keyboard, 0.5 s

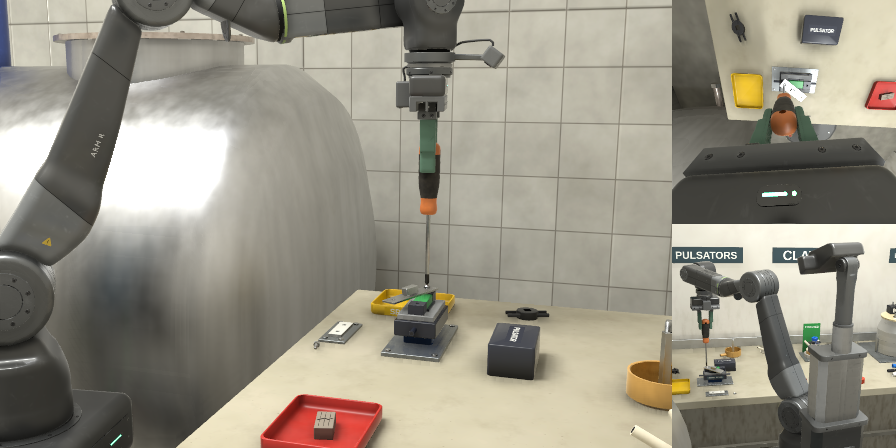R 130 115 1110, 1 100 0, -17 0 -99, 31. Camera 367, 0 18 98, 100 0 0

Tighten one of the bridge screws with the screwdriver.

> d1 f6 e22 x16
